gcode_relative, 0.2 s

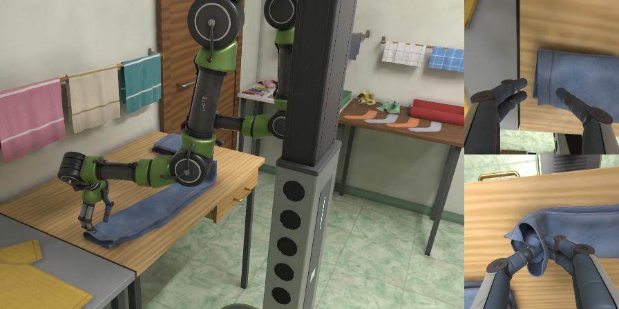R 385 -252 884, 0 1 -100, 0 100 1, 0, tips 0 -6 141, 12 8 144, -12 8 144. L 456 285 874, 0 0 -100, 0 -100 0, 45, tips 0 31 145, 12 -31 146, -12 -31 147. Base. Camera -406 1088 1631, 41 -82 -41, -88 -46 5

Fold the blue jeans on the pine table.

T1 G91 G1 X-0.2 Y18.2 Z8.4 A-0.8 B-0.1 C0.0 S0.0
T2 G91 G1 X0.0 Y0.0 Z0.0 A0.0 B0.0 C0.0 S45.1
